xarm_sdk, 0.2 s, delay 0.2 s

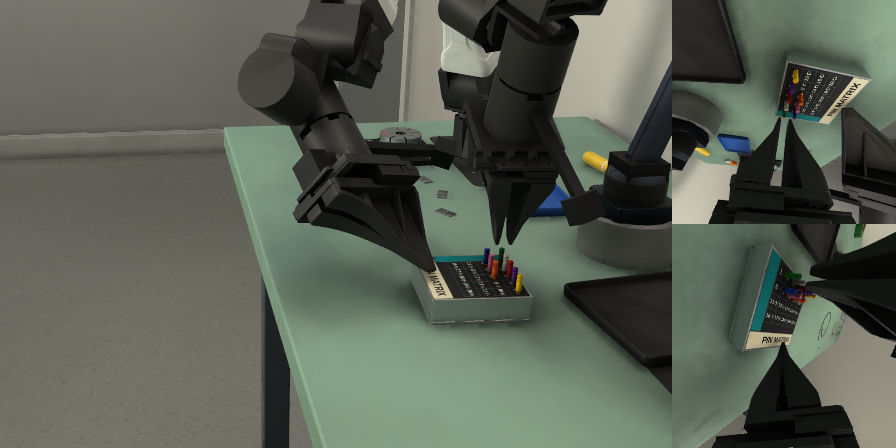R 244 82 42, -27 77 -58, -45 43 78, 0. L 167 73 61, -2 -38 -92, 100 -8 1, 10. Camera 487 815 397, -20 -90 -39, -98 20 3
right.set_servo_cartesian([244.0, 82.1, 41.7, 126.6, 13.4, -151.1])
right.set_gripper_position(0)
left.set_servo_cartesian([167.1, 72.7, 61.3, 179.2, 22.5, 85.2])
left.set_gripper_position(112)

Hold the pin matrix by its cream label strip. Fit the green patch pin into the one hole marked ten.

right.set_servo_cartesian([240.2, 79.8, 36.1, 126.4, 13.2, -151.0])
left.set_servo_cartesian([166.5, 73.6, 58.0, 179.4, 22.3, 85.3])
